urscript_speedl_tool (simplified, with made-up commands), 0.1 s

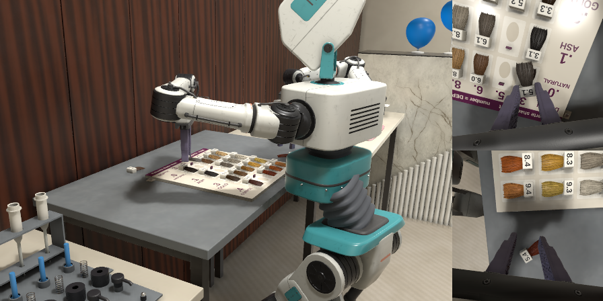R 238 466 1631, -6 100 -7, -76 0 64, 43. L -135 465 1463, -1 100 4, -11 4 -99, 30. Base. Camera 524, 0 29 96, 100 -1 0

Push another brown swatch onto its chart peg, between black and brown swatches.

right: speedl(in_tool([-0.093, 0.064, 0.020, -0.17, 0.10, 1.69]), a=5)
right: rq_move(169)
left: speedl(in_tool([0.185, -0.085, 0.042, 0.01, 0.04, 0.89]), a=5)
left: rq_move(222)
set_base([0.000, 0.000, 0.00])
